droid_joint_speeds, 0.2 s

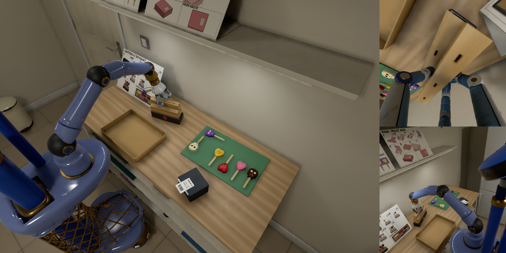R joints 0 45 9 73 -26 55 3, 672 -9 139, 19 -24 -95, 95 30 11, 19, tips 0 -26 147, 6 12 141, -5 12 141. Torso joints 587. Base. Camera 0 -809 1026, 51 45 -74, 66 -75 -1

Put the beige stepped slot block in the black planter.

[-0.06, 0.30, 0.01, -0.55, 0.03, 0.50, -0.16, 0.97, 0.000, 0.000, 0.000, 0.000, 0.000, 0.000, 0.000, 0.000, 0.000, 0.000, 0.000, 0.000, 0.00]
